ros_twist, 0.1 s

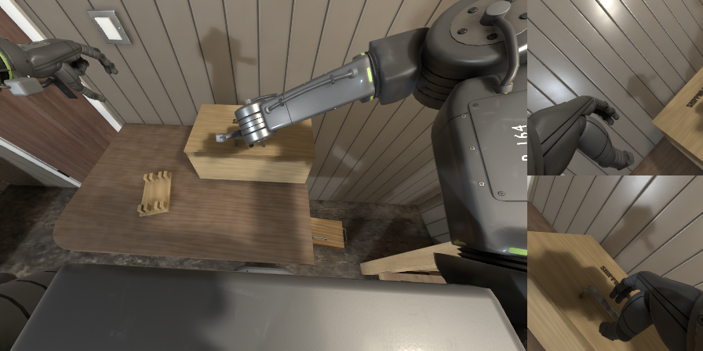R 509 66 216, 14 2 -99, 98 17 14, 38, tips 12 14 104, 20 65 106, 6 65 105, -9 34 56, -18 33 50. L 470 360 402, 42 -8 -90, -89 16 -43, 52, tips 12 -7 105, 20 -72 105, 6 -72 106, -8 -33 55, -18 -33 50. Base. Head 3 57. Camera 123 6 611, 54 3 -84, 5 -100 0

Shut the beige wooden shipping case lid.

right_twist: {linear: {x: -0.011, y: -0.006, z: 0.072}, angular: {x: 0.00, y: 0.00, z: 0.00}}
right_gripper: {position: 0.042}
right_thumb: {thumb_x: -0.001, thumb_y: -0.013, thumb_z: 0.000}
right_index: {index_x: 0.000, index_y: 0.017, index_z: 0.000}
right_middle: {middle_x: -0.005, middle_y: 0.012, middle_z: 0.000}
right_ring: {ring_x: 0.000, ring_y: 0.000, ring_z: 0.000}
right_little: {little_x: 0.000, little_y: 0.000, little_z: 0.000}
left_twist: {linear: {x: 0.000, y: 0.000, z: 0.000}, angular: {x: 0.00, y: 0.00, z: 0.00}}
left_gripper: {position: 0.057}
left_thumb: {thumb_x: 0.000, thumb_y: 0.000, thumb_z: 0.000}
left_index: {index_x: 0.000, index_y: 0.000, index_z: 0.000}
left_middle: {middle_x: 0.000, middle_y: -0.017, middle_z: 0.000}
left_ring: {ring_x: 0.000, ring_y: 0.000, ring_z: 0.000}
left_little: {little_x: 0.000, little_y: 0.000, little_z: 0.000}
cmd_vel: {linear: {x: 0.000, y: 0.000}, angular: {z: 0.00}}
head: {pan: 0.00, tilt: 0.00}
